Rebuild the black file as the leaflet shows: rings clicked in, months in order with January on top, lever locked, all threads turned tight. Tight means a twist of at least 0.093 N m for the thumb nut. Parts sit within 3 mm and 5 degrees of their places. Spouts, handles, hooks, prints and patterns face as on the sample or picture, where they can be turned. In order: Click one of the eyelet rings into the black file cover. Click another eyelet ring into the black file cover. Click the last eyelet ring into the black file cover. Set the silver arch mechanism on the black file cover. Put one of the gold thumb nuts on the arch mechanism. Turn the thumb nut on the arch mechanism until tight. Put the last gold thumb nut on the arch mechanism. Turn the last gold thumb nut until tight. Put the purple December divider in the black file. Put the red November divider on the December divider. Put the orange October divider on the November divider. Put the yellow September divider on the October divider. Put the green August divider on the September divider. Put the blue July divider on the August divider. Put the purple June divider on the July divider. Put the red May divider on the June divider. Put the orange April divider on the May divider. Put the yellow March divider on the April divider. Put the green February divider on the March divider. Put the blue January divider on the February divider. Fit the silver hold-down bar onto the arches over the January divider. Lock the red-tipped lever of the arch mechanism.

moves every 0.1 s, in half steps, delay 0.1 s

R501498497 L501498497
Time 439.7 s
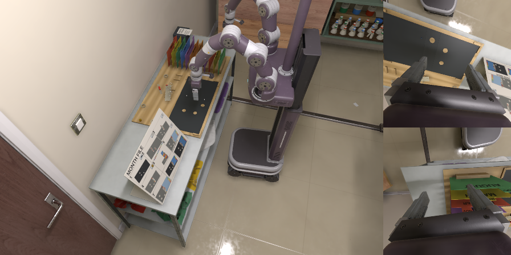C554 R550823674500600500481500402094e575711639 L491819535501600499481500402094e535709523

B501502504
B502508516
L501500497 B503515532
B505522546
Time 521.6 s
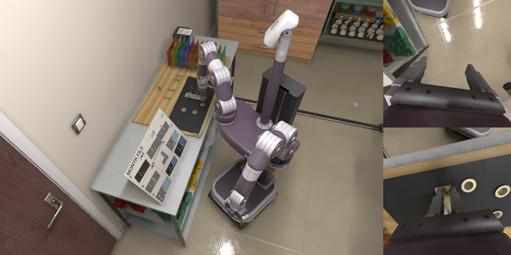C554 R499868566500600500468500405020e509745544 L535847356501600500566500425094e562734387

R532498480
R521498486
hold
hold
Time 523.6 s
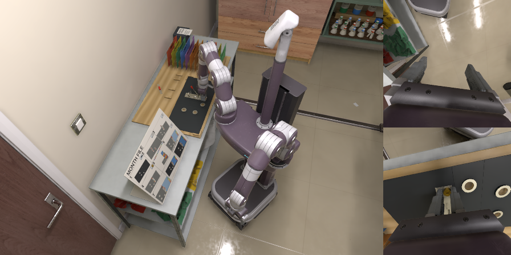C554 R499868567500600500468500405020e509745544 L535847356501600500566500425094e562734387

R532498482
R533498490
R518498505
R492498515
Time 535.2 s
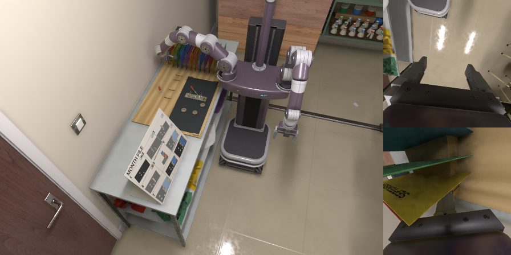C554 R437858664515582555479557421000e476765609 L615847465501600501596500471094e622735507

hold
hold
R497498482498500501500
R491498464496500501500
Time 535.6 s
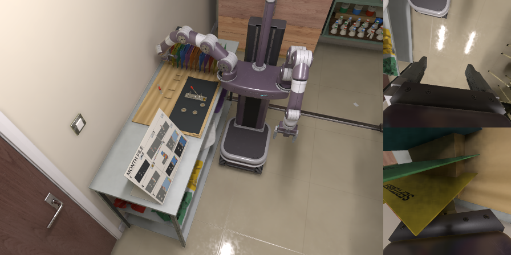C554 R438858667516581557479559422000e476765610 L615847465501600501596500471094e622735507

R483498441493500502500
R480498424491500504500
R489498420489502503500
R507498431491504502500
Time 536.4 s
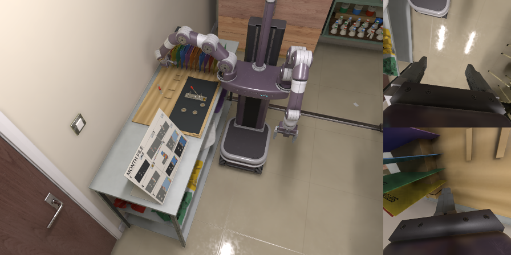C554 R439858646515585550476552418000e476759600 L614847465501600501596500471094e622735507

R516498540507500498500
R516498540507500498500
R516498540507500498500
R516496540509500498500
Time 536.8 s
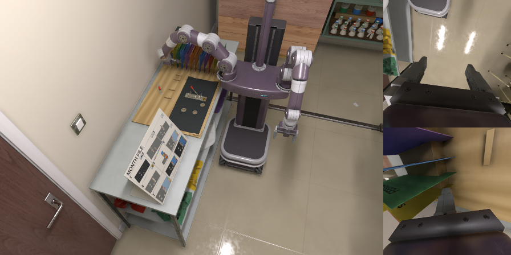C554 R443858654517583553476556421000e478759604 L614847465501600501596500471094e622735507

R516496540509500498500
R516498540507500498500
R515498535507500498500
R511498528507500498500
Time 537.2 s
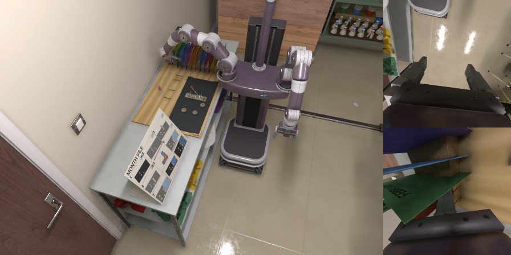C554 R446858662518580558477560424000e478761608 L615847465501600501596500471094e622735507

R508496517
hold
hold
hold
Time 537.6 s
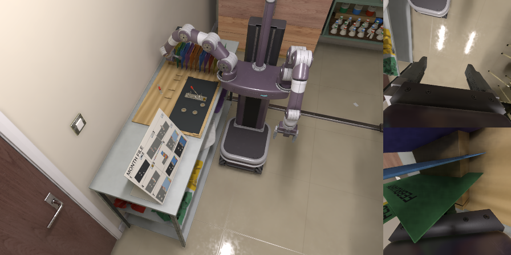C554 R448858666519578560478563425000e479762609 L615847465501600501596500471094e622735507

R495498482498500501500
R486498469496500501500
R464496471493498502500
R444496484493496502500
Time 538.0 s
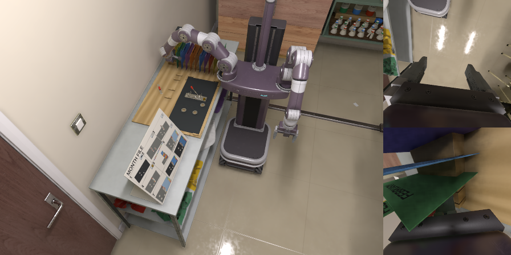C554 R446857663518579559477562424000e478761608 L615847465501600501596500471094e622735507

R430498505493492502500
R429500524493492502500
R448504539497492503500
R471508550502494501500
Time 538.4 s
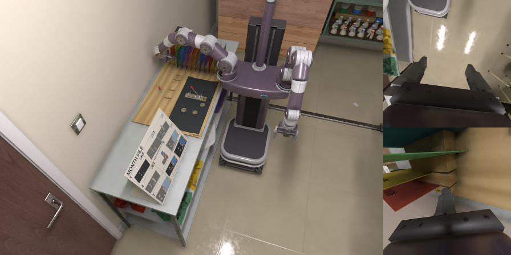C554 R432858663515582555480557421000e473768608 L614847465501600501596500471094e622735507

R495510555504496499500
R510512555508498500500
R518514555510500501500
R519514551509500498500
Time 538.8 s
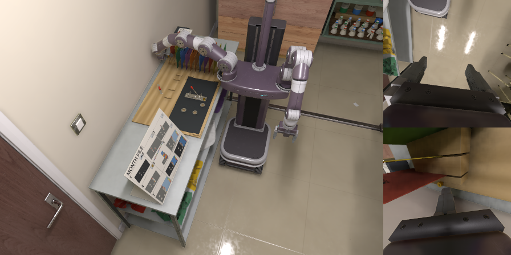C554 R429860674514580558482559421000e472775613 L615847465501600501596500471094e622735507

R516512546507500498500
R513510537506500500500
R509504521
R504498507
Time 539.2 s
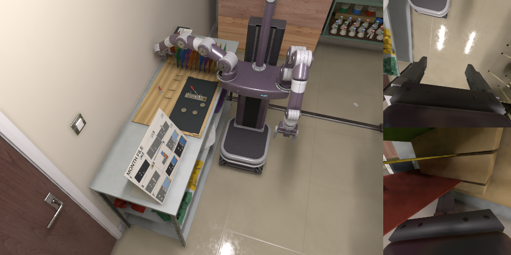C554 R432863683515577561483563425000e473781618 L615847465501600501596500471094e622735507

hold
hold
R504500507502500499500
R507502519504498499500
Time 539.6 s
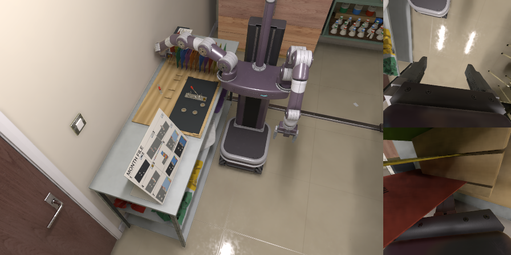C554 R433863685515577562483564425000e474781618 L615847465501600501596500471094e622735507

R511502528504498499500
R510502530504498499500
R508506523
R504512514
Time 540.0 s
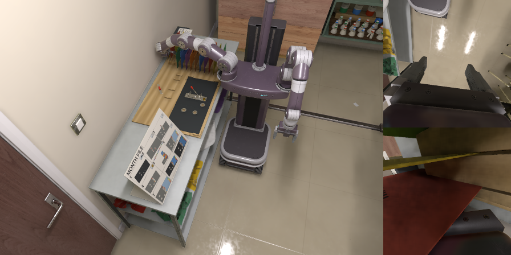C554 R434865690515575565484566427000e474784620 L615847465501600501596500471094e622735507

R502512507502500501500
R501510502
R502506499
hold
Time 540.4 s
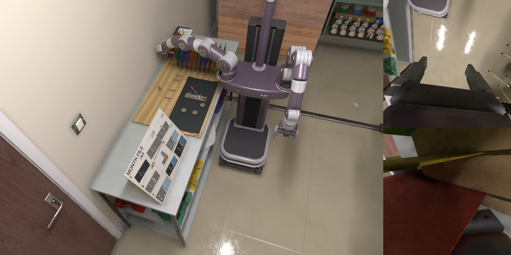C554 R435867692515574565484567427000e475787621 L615847465501600501596500471094e622735507

hold
hold
R499498489
R496498478
R492498471
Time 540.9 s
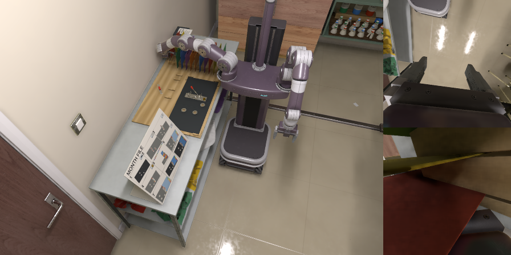C554 R435868692515574565484567427000e474787621 L615847465501600501596500471094e622735507

R491498466498500501500
R491500464
R491500464496500501500
R493500465
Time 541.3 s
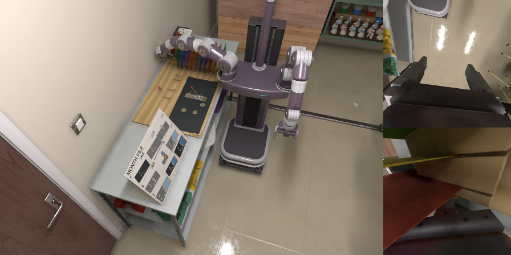C554 R432867684514575565484566427000e473785617 L615847465501600501596500471094e622735507

R493502467496500499500
R491502464496500501500
R492502460494498500500
R491502456491498502500
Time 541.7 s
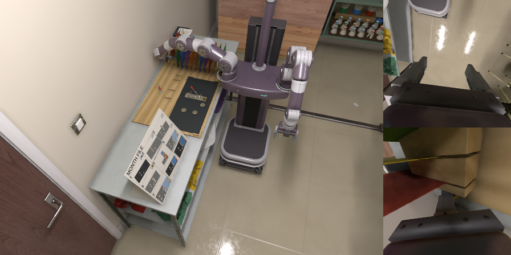C554 R430867678514576563484565426000e472783614 L615847465501600501596500471094e622735507

R491502452489498501500
R491502452489498503500
R489502449487498503500
R491502452487498503500
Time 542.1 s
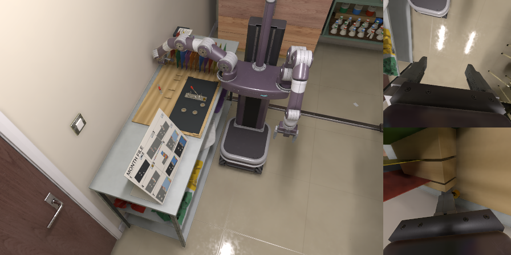C554 R428867668512581558484559421000e471779610 L615847465501600501596500471094e622735507

R490500454487496503500
R492500454487494503500
R493500457485494502500
R495500459485492502500
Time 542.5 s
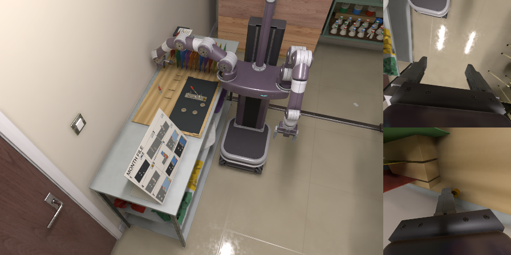C554 R426868657509586551486552416000e470775607 L615847465501600501596500471094e622735507

R492498460485492502500
R496500463485492502500
R496500470487494503500
R499498483
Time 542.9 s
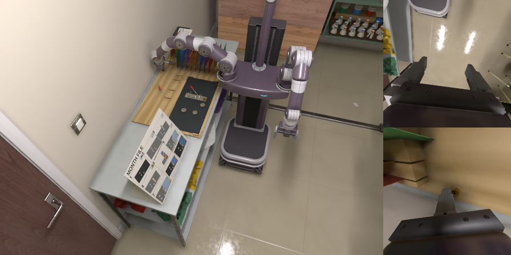C554 R424868649505591542490542410000e471771605 L615847465501600501596500471094e622735507

R502498494
R502498499
hold
R502496501
R503488503496502501500
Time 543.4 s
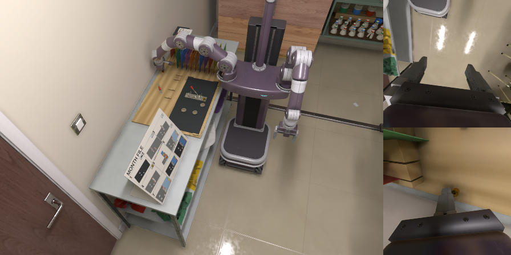C554 R424868647504592539491539409000e471770605 L615847465501600501596500471094e622735507

R503480503489506503500
R502480499480510505500
R502486492476514506500
R501492488474516505500
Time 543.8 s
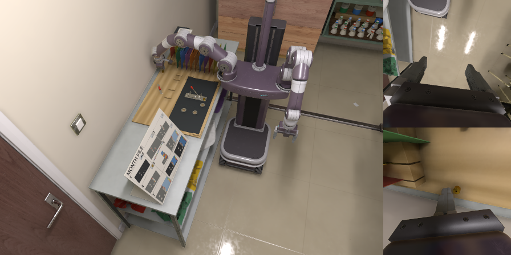C554 R424866647504595532486532406000e472768607 L615847465501600501596500471094e622735507

R500494485473516507500
R499496483473516507500
R499494483473514507532
R499496487478512506500
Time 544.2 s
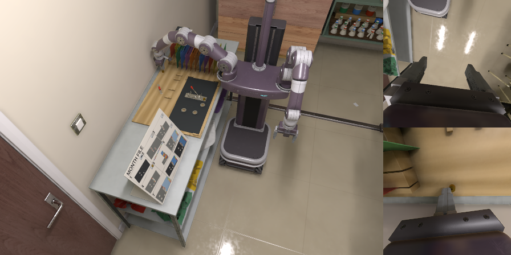C554 R424864644502599513474513404000e474768611 L614847465501600501596500471094e622735507

R500496492484508504500
R501496496491504502500
hold
hold
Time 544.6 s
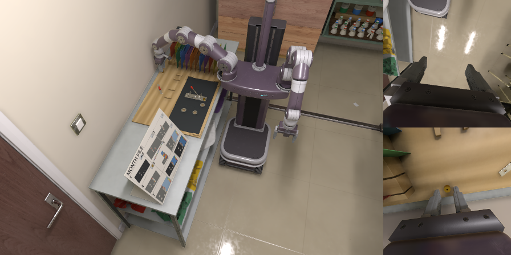C554 R423864642500600501468500405032e475769614 L615847465501600501596500471094e622735507

hold
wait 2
R502506499
R503514497
R503518497
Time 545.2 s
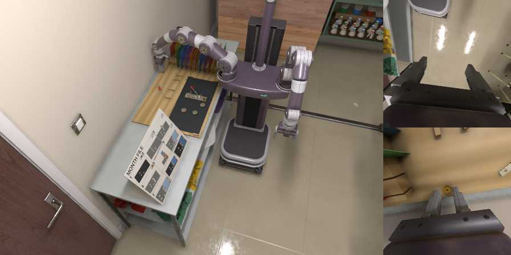C554 R424865642500600500468500405032e475769614 L615847465501600501596500471094e622735507

R502516499
R502514501
R502512501
R502508501
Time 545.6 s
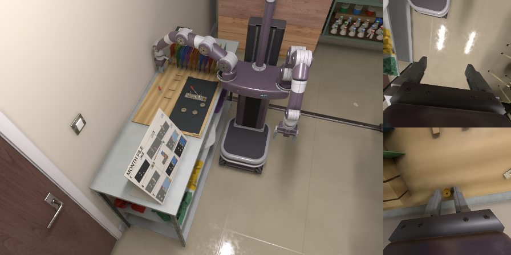C554 R424869642500600500468500405032e474772614 L615847465501600501596500471094e622735507

hold
hold
R500496500500500500468
hold
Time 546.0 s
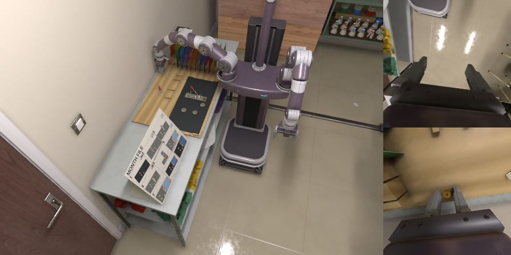C554 R424870642500600500468500405032e474772614 L615847465501600501596500471094e622735507

hold
R502498499
hold
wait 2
R502482499
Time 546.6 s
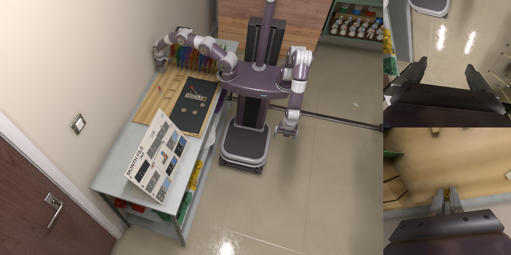C554 R424870642500600500468500405017e474773614 L615847465501600501596500471094e622735507

R507464491
R524454467
R544454440
R557464421
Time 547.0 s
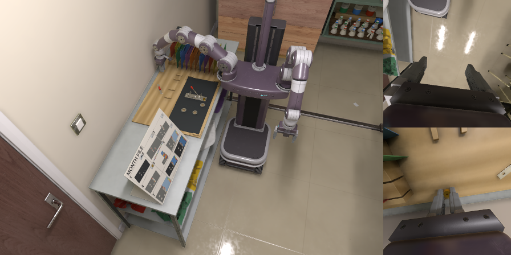C554 R425864639500600500468500405017e476766612 L614847465501600501596500471094e622735507

R562474411
R565484408
R565488408
R567492409
